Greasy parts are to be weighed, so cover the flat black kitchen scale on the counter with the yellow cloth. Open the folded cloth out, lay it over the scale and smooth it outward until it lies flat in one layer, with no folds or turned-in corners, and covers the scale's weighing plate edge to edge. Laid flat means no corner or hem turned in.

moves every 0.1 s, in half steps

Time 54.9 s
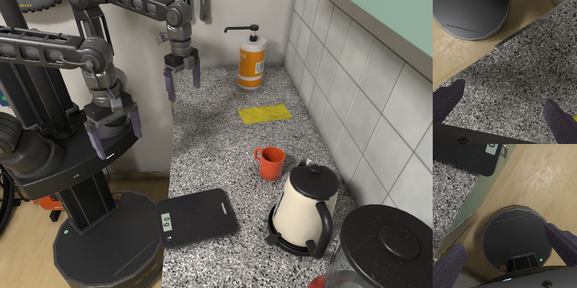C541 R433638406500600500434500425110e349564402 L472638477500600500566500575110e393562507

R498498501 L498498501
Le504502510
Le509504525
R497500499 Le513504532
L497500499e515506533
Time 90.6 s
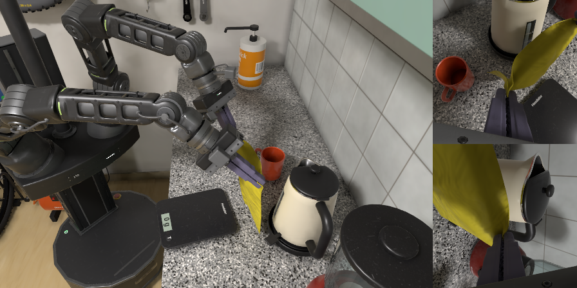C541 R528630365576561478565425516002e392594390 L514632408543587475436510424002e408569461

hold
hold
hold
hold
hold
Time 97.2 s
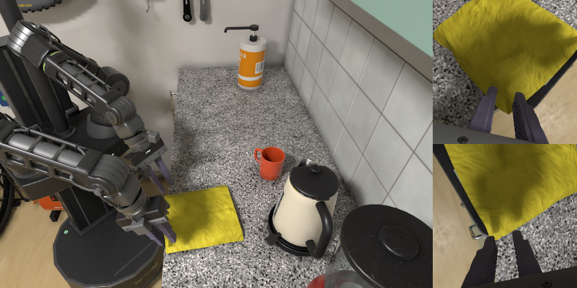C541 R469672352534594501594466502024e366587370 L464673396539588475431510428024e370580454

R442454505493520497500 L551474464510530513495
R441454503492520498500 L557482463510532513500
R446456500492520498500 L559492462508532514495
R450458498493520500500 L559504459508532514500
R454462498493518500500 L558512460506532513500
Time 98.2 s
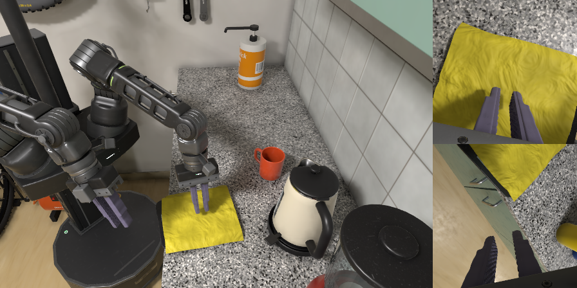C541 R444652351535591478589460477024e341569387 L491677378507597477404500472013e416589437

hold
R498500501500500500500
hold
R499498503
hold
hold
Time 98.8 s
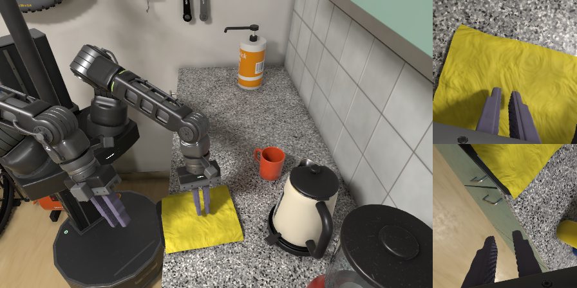C541 R444651351535591477589460476024e341569387 L491678378507597477404500472013e416591436

hold
L498500501
L498504501
L499506503
L499508503
L499510503
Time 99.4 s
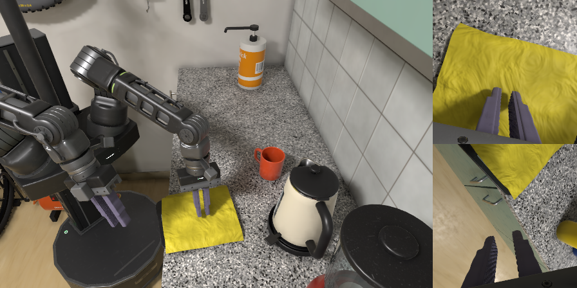C541 R444651351535591477589460476024e341569387 L491679378507597477404500472013e416591435

L499510503e499510491
L498508501e496512490
L498508501e498510492
L499510503e500508493
L499510503e501508494
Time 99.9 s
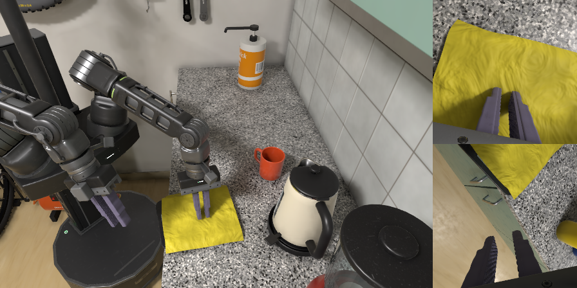C541 R444651351535591477589460476024e341569387 L491683378507597477404500472013e416593434

L499508503e501510494
L499498503e502502499
hold
hold
hold
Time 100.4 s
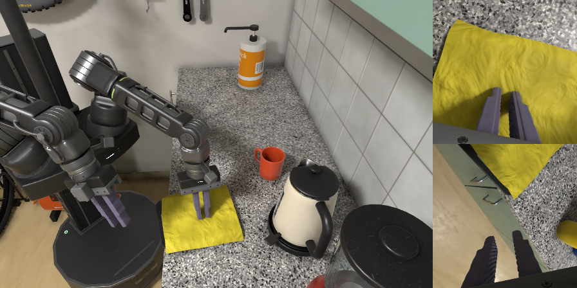C541 R444651351535591477589460476024e341569387 L491682378507597477404500472013e416594433

hold
hold
L498500501500500500540
L498500501498500501540
L499498503498500501540
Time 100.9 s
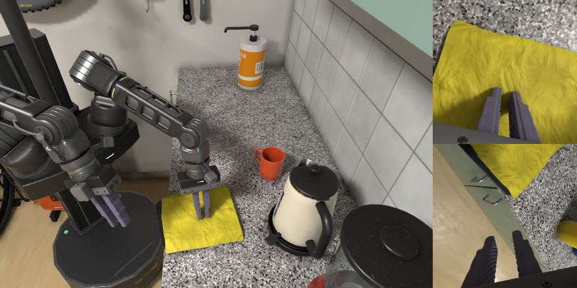C541 R444651351535591477589460476024e341569387 L491682378506597477404499472013e416594434

L499496503499500498540
L499496503499500498540
L498498501500500500540
L501500502500500500540
L501500502500500500540
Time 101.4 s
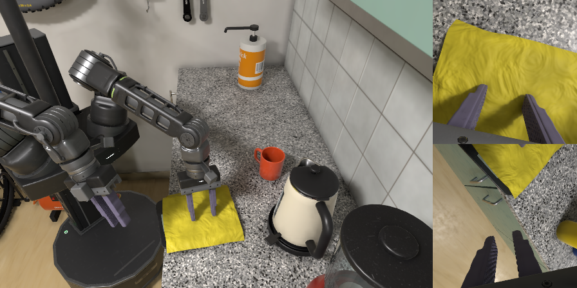C541 R444651351535591477589460476024e341569387 L492682378507597476404500472055e415593434

L498498501500500500540
L498498501500500500540
L499498503500500500540
L499498503500500500532
hold
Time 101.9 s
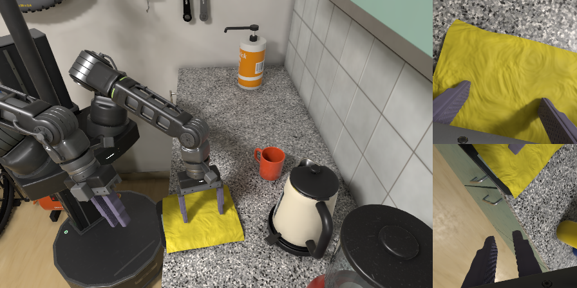C541 R444651351535591477589460476024e341569387 L491682378507597477404500472100e415593434

L498494501
L499474503
L497450507
L490434525
L481426549
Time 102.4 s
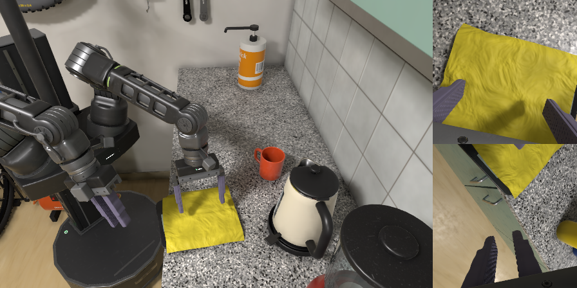C541 R444651351535591477589460476024e341569387 L490671381507597476404500472110e413589436

L474426565497500499500
L471430574
L469432580
L469434580498500501500
L470436577
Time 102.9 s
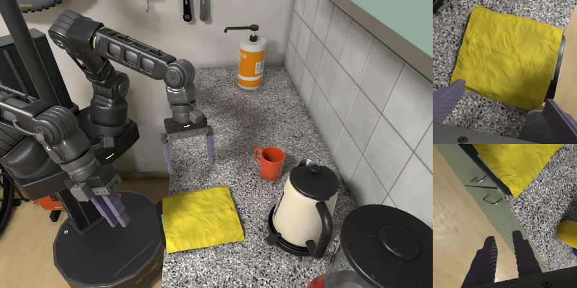C541 R444651351535591478589461476024e341569387 L482651402508596473404500472110e401574452

L470438577500500500500
L475448562
L482464544
L491482524
L496494509
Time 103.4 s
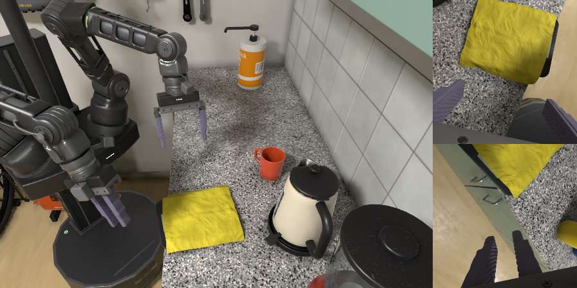C541 R444651351535591477589460476024e341569387 L477642413508596473404500472110e394568463

hold
hold
L499498503
hold
hold
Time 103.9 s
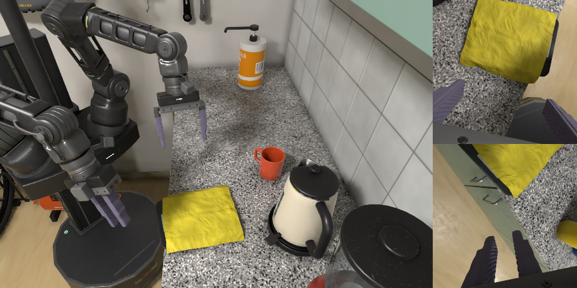C541 R444651351535591477589460476024e341569387 L477641414508596474404500472110e394568463

hold
hold
hold
hold
hold
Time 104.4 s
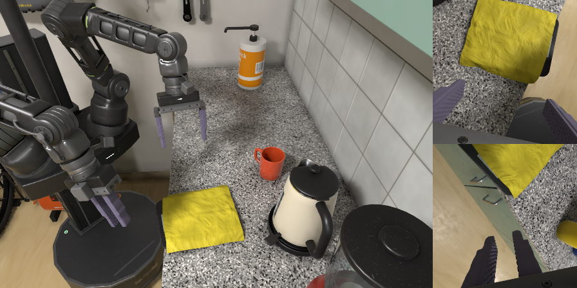C541 R444651351535591477589460476024e341569387 L477641414508596474404500472110e394568463

done
